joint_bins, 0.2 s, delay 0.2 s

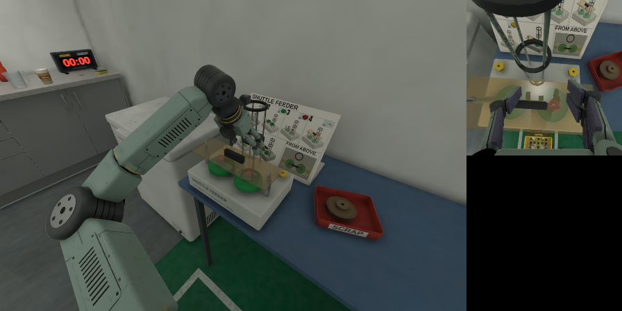R joints -33 89 57 109 90 92 -22, 708 -225 188, 28 -44 -85, -80 -59 4, 81. Torso joints 621. Base. Camera 239 -27 515, 76 -25 -59, -31 -95 0

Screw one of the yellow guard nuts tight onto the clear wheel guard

154 145 146 104 116 136 91 102 128 128 128 128
